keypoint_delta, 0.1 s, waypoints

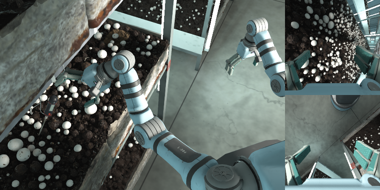R 435 990 914, 0 100 0, -94 0 -33, 120. L -242 821 639, -79 61 -7, -61 -77 19, 120. Camera 2116, 0 79 61, 100 0 0

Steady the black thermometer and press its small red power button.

R500500499500499501500499501 L505508483497466512465480486
